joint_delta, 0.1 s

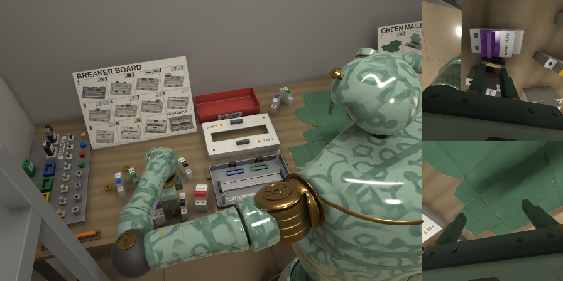R joints 89 73 -77 135 -129 115 -114, 362 -291 952, 0 0 -100, -67 -74 0, 110. L joints 71 77 -76 115 107 -96 -42, 412 385 856, 0 0 -100, 94 -34 0, 28. Torso joints 281. Base. Camera -158 508 1761, 60 -30 -74, -49 -87 -5

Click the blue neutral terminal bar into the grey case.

L501500500499501498500540 B500500500
